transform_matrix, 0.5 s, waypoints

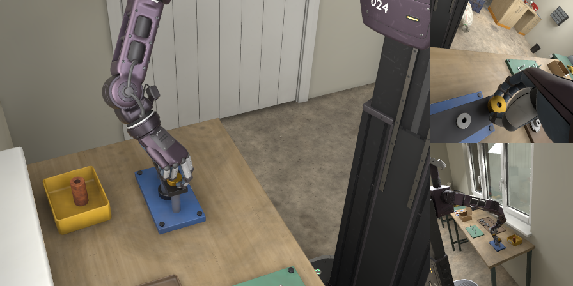R 405 -242 109, 0 -1 -100, -25 97 -1, 22, tips 11 22 104, 20 57 105, 4 57 104, -8 36 47, -18 35 43. Base. Camera 929 442 939, -51 -55 -65, -73 68 0
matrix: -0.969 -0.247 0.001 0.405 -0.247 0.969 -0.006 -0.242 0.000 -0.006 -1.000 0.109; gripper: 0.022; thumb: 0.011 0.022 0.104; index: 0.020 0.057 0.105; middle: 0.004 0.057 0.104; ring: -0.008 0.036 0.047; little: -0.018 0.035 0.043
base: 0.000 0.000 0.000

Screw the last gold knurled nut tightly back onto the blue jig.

matrix: -0.673 0.740 0.004 0.405 0.740 0.673 0.009 -0.240 0.004 0.010 -1.000 0.109; gripper: 0.007; thumb: 0.018 0.047 0.095; index: 0.019 0.045 0.101; middle: 0.004 0.045 0.100; ring: -0.008 0.035 0.048
